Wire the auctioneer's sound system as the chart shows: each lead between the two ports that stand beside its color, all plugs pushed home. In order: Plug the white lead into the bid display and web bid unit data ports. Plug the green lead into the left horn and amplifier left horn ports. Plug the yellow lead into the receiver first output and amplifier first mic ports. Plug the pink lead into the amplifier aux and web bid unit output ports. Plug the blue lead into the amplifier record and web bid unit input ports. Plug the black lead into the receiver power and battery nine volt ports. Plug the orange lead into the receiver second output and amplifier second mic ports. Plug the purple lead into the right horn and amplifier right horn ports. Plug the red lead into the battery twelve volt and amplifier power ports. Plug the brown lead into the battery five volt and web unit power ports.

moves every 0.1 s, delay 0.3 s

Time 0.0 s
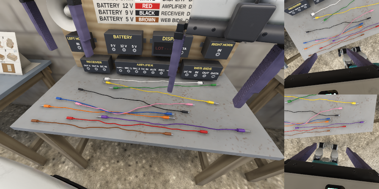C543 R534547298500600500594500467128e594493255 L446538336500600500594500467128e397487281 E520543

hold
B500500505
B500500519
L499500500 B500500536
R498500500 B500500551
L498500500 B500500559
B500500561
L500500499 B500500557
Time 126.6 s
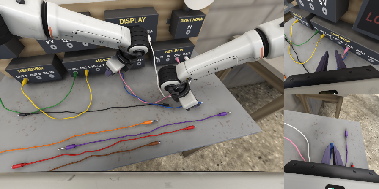C554 R563614322563576515524500403011e580520301 L461597354447577537557500582028e433517301 E500554

R521484477500510499500
R524487474500513500500e521489487
R525488472499514500500
R525488471499514500500
R525489472500514499500
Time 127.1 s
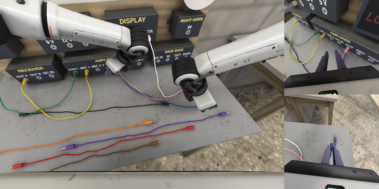C554 R572604311564576508512501401011e590512296 L461597354447577537557500582028e433517301 E500554

R525489472500514499500
R525489472499514500500
R524488472500514500500
R523488472500514499500
R522490475500513499500
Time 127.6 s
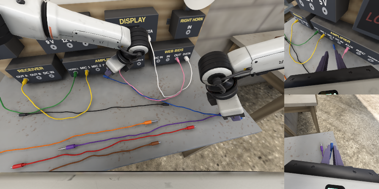C554 R586597296564577491485501401011e605508286 L461597354447577537557500582028e433517301 E500554

R516493482499509499500
R509496490499505500500
R504497495
R502499497500501499500
R502500499500501499500
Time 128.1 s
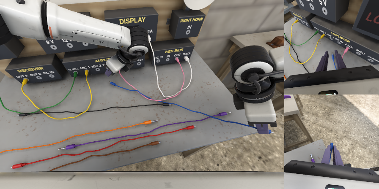C554 R597592283560576477464500407011e619509273 L461597354447576537557500582028e433517301 E500554

R501500500
hold
hold
L500508499500498500497
L501517498500497500500
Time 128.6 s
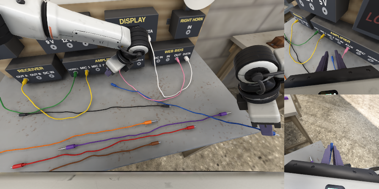C554 R598592282560576476462501407011e620509271 L461597354447577537557500582028e433517301 E500554

R500500500 L502523497500496500500
L502526497500496500500
L502527497500496500500
L502525497500496500500
L501521498
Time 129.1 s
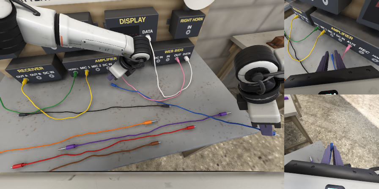C554 R598592282560576476462501407011e620509271 L462605353445577534552500585025e436521302 E500554

L500516500
L500512500
L500509500
L500505500
hold
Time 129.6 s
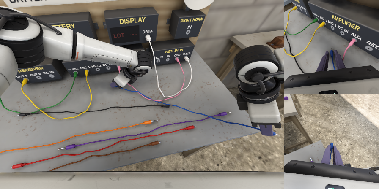C554 R598591282560576476462501407011e620509271 L462617352443576531548500588025e440530303 E500554

hold
L500501500500500500476
hold
hold
hold
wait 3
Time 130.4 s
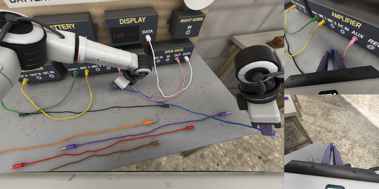C554 R598592282560576476462501407011e620509271 L462618352443576531549500587025e440531304 E500554

hold
L501495499
L502488498
R500499502500499500500 L504479498
R499499504500497500500 L505473497500501500500
R497498511500493500500e494494505 L505473495499503500500
R496497518500489500500e491492507 L503476494499504500500
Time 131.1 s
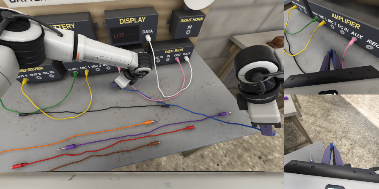C554 R598592282560576476462501407011e620509271 L463616352444576531549500587011e440530303 E500554

R495497524500485500500 L502482494500505500500
R494496528500483500500 L501486494500506500500
R493496529501482500500 L500487494500507500500
R492496529501481501500 L500487494500507500500
R492496529500481500500 L500488494500507500500
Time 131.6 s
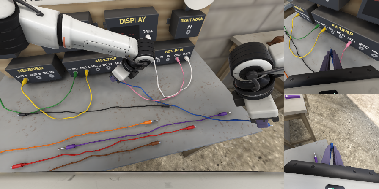C554 R597590290563576486478500402011e617507274 L465603349446577535554500584011e437521302 E500554

R493496530500482500500 L501488494500507500500
R492496529500482500500e495494502 L501488495500507500500
R492496529500482500500e497493500 L501488494500507500500
R492495529501482500500 L500487494500506500500
R492495529501482500500 L500488494499506501500
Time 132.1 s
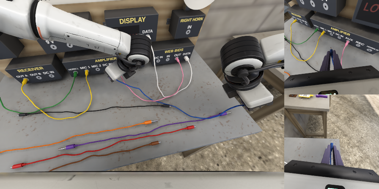C554 R592588306564576508513500401011e613505277 L465596346452577542565500576011e431514300 E500554

R491496529500481500500 L500488494499507501500
R491497529500481500500e504505498 L501488494500507500500
R489498528500482500500e507510499 L502490496500507500500
R487500527500482500500e506510500 L504494498500507500500
R483503527500482500500e505513503 L506500502500506500500
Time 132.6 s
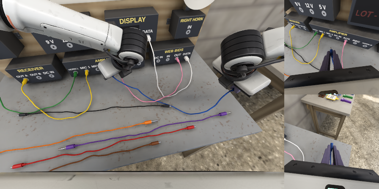C554 R587586322557576530547500412011e612503277 L466589342457577548575501566011e426509298 E500554

R480506526500482500500e502514505 L509504507500506500500
R478509526501482500500e499509506 L511508510500507500500
R476510525501481501500 L511510511500508500500
R475511524500481500500 L512511511500508500500
R475511524500482500500 L512511511500507500500
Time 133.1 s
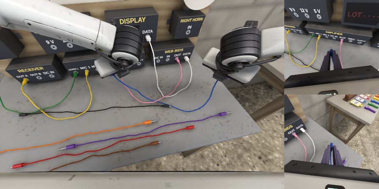C554 R579587337544576547574499433011e614509278 L469587343464577553583500556011e424507297 E500554

R476511524500482501500 L512510512500507500500
R475510524500481501500 L512511511500507499500
R475510524500481500500 L512511511500507499500
R475510524501482500500 L512510511500507500500
R475511523500482500500 L512510511500507500500
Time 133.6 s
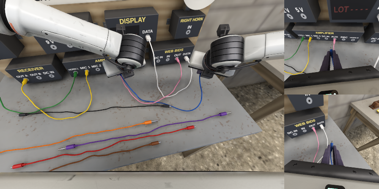C554 R565593351525576560593499463011e612512282 L475593349471577557590501544011e426511298 E500554

R475510523500482500500 L512510511500507500500
R475510522500482501500e493504507 L511511511500507500500
R476510522500482501500e494509507 L511511511501507500500
R480511523500485500500e495515508 L508511514501506499500
R483512523501489500500 L505512516500505499500
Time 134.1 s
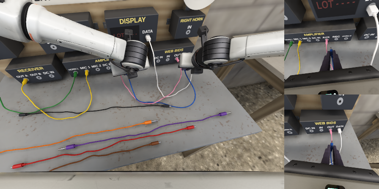C554 R551599364503576564600499497011e608516286 L481599355479577560595501532011e429515300 E500554

R488512522501494500500 L501512518
R492510520500497500500 L499511518500501500500
R496507514 L498508513
R499505508 L498504508
R500502503 L499502504
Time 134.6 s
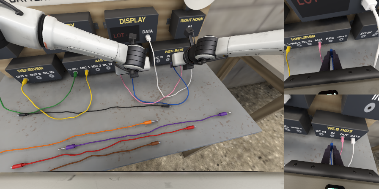C554 R541605377487576563598499521011e603522292 L485605364486577562597500523011e430520301 E500554

R500500502 L500501502
R500500501
hold
L500500500
hold
